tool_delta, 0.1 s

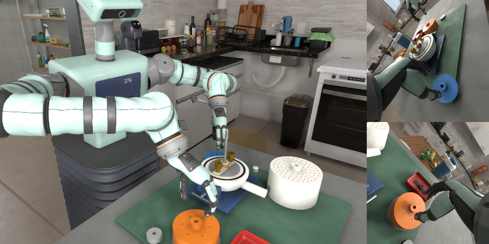R 28 374 444, 0 100 0, 76 0 -65, 52, tips 13 7 105, 20 72 106, 5 72 105. L 115 417 798, 0 100 0, -17 0 98, 52, tips 12 -7 105, 20 -72 106, 5 -71 105. Base. Camera 491, 0 40 92, 100 0 0

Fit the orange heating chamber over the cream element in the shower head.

R500500500500500499501t501500500i500500500m500500500 L500500500500500500501t500500500i500500500m500500500 B500500500
